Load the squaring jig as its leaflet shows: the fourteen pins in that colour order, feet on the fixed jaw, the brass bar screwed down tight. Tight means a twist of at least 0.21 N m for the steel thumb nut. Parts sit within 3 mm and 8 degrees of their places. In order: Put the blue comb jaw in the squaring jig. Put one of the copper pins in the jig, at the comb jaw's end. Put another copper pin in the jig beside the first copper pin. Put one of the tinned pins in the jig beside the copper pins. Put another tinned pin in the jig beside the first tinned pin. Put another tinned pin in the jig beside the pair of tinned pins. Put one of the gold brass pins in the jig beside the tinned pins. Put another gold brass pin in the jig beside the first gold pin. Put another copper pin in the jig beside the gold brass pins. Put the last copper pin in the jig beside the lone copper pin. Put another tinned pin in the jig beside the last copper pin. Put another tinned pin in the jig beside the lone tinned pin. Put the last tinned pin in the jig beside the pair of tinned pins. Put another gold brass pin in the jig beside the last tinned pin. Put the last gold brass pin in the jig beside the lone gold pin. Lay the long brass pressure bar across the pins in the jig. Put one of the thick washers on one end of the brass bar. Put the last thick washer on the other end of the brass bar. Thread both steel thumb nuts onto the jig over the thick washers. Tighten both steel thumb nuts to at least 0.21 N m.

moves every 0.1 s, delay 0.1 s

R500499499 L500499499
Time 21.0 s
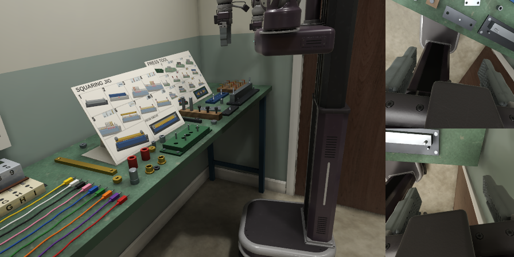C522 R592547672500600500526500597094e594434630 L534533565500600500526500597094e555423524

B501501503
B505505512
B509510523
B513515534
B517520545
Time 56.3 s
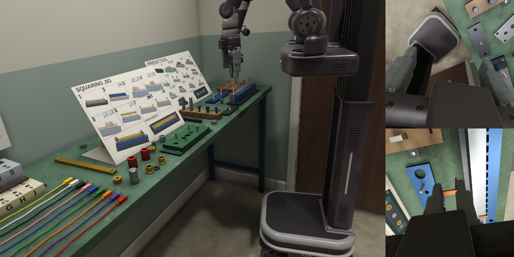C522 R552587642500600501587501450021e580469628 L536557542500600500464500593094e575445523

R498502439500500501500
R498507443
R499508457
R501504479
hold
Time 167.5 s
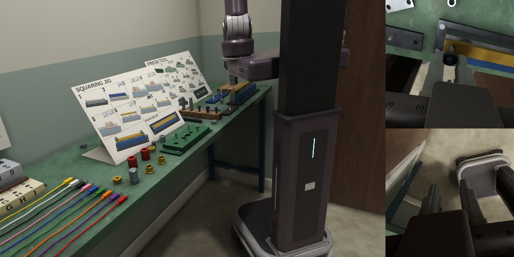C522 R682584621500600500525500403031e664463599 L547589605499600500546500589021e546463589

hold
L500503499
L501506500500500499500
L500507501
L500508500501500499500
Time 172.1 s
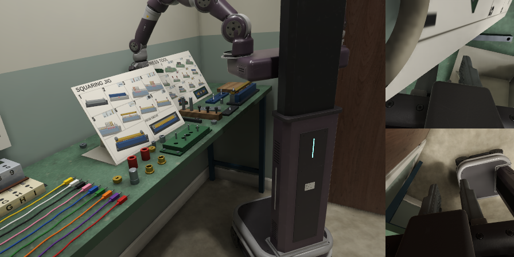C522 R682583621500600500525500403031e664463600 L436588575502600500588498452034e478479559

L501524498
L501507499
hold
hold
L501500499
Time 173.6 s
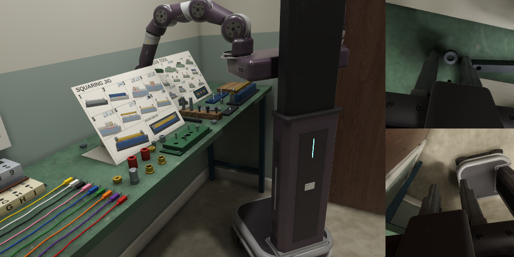C522 R682583621500600500525500403031e664463600 L437614575502600500587499452034e472498562

hold
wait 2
L501499500
L502499500
hold
hold
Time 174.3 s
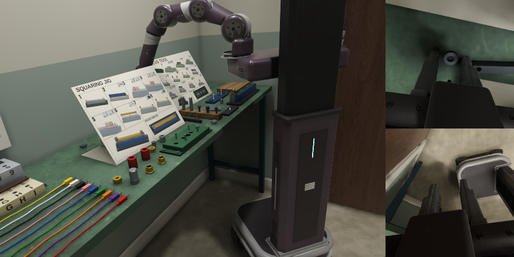C522 R682583621500600500525500403031e664463600 L437614575501600500587499452034e472498562

hold
L500499499500500500476
hold
hold
hold
L501491500
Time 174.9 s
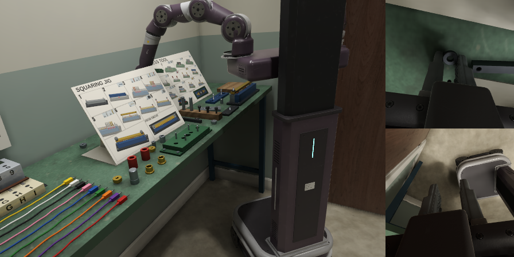C522 R682583621500600500525500403031e664463600 L437614575501600500587499452021e472498562

L500476499
L499462498
L498452497
L498445497
L499440499
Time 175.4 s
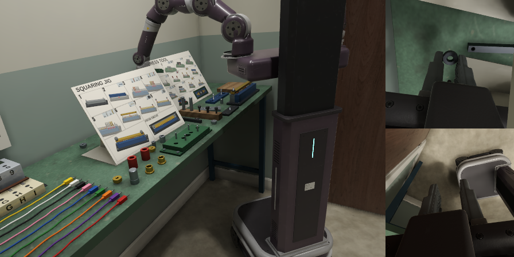C522 R682583621500600500525500403031e664463600 L436596575500600501587500452021e476486560

L500438500500500499500
L499436500
L509442499500499499500
L526454496
L543472493500498499500
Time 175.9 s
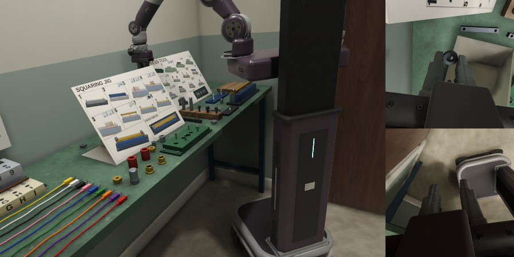C522 R682583621500600500525500403031e664463600 L439564575500600501588500452021e487464556

L556491491500496499500
L562502493499496499500
L564506498499496499500
L563508508
L560509519
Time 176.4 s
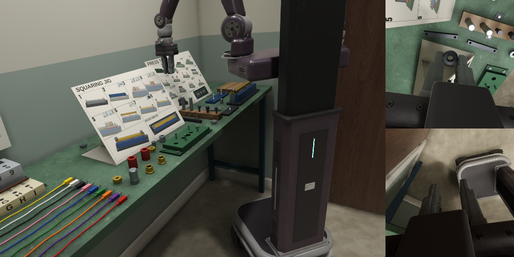C522 R682583620500600500525500403031e664463600 L470562573499600500591501458021e507450553

L556510528
L552510535501501498500
L550511538
L549511539501501499500
L549510540501501499500
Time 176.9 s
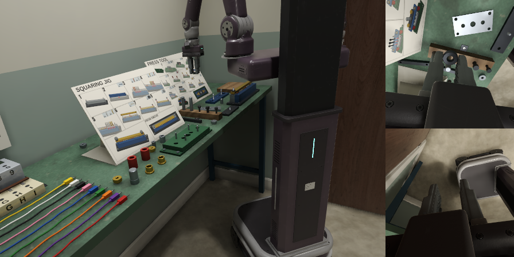C522 R682583621500600500525500403031e664463600 L499567592500600500590500457021e520449563

L550510540501501498500
L550510539501501498500
L549510540
L549510540501502499500
L549510539
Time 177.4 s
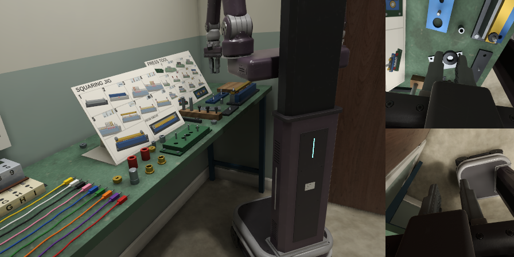C522 R682584621500600500525500403031e664463600 L525573615499600499590500456021e532455579

L549510540
L550510540502501498500
L550511539
L549510539501501499500
L549510540501501499500
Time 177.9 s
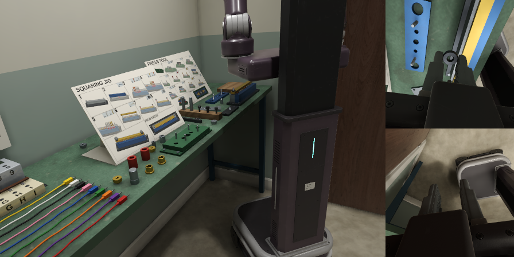C522 R682584621500600500525500403031e664463600 L552579638500600500589500454021e547465593

L549510540501501499500
L545515536501501499500
L539524531501501499500
L527523521
L512512508
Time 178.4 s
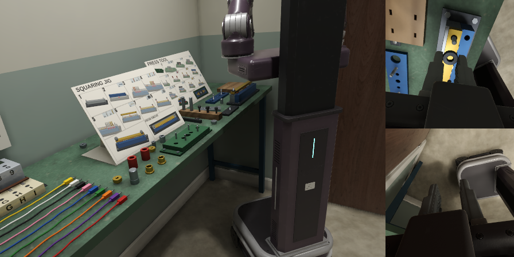C522 R682584621500600500525500403031e664463599 L576588658500600499588500452021e561484606

hold
hold
hold
hold
hold
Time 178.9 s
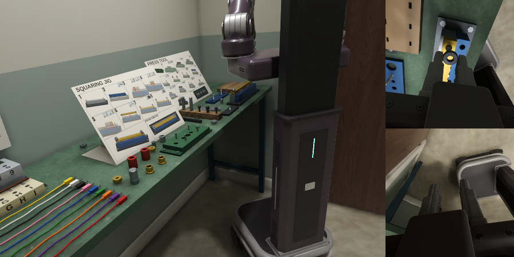C522 R682584621500600500525500403031e664463599 L577590659500600501588500452021e562488607

L499499500
hold
hold
hold
L498505498501501499500
L498510498
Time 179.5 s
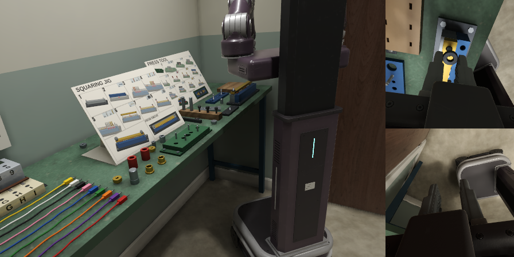C522 R682584621500600500525500403031e664463599 L577590659500600500588500452021e562489607

L498512498501500499500
L499512499
L499511499
L500506500
L500502499
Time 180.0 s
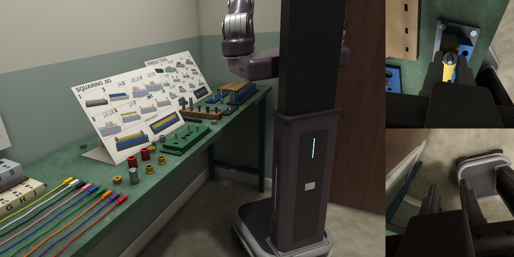C522 R682584621500600500525500403031e664463599 L577597659502600501587499451021e562492608

hold
hold
hold
L500499499
hold
hold
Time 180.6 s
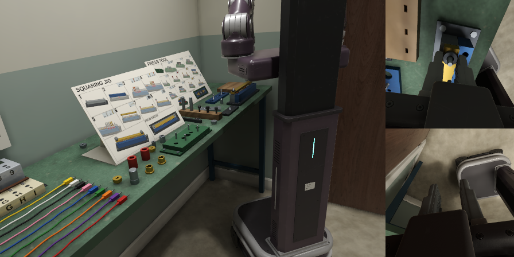C522 R682584621500600500525500403031e664463600 L577597659502600502587499451021e562493608

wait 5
L499499499500500500510
hold
hold
hold
L499493498
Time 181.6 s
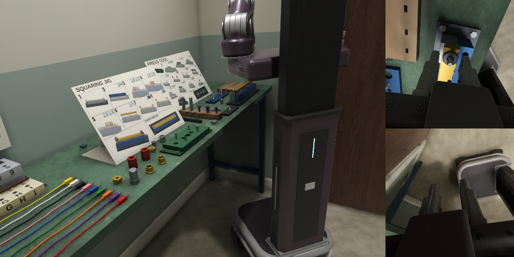C522 R682584621500600500525500403031e664463599 L577597659502600501587499451031e562493608

L500471498
L500455499
L499468498
hold
hold
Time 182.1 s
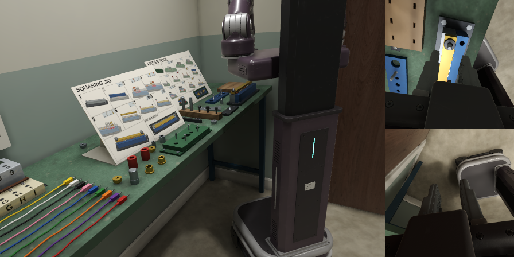C522 R682584621500600500525500403031e664463599 L577584659502600502587500451031e561483605

hold
hold
hold
L499498497
hold
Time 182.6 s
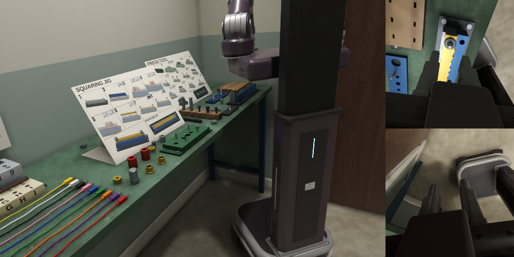C522 R682584621500600500525500403031e664463599 L577584659502600502587499451031e561483605

hold
hold
B498502500
B493508501
B487515503
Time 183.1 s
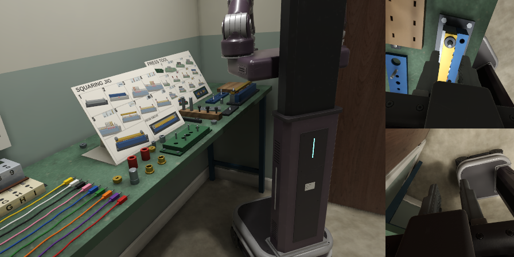C522 R682584620500600500525500403031e664463599 L576584658501600501587499452031e561483605

B480522504
B474529505
B468535506
B464540506
B461544507
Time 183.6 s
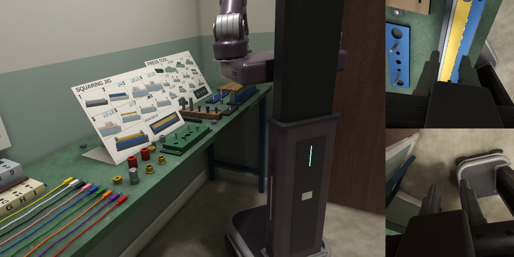C522 R669584604500600500527500404031e653462584 L563584640502600501588499453031e550483588

B458546508
B456548508
B455549508
B455549508
B457547508
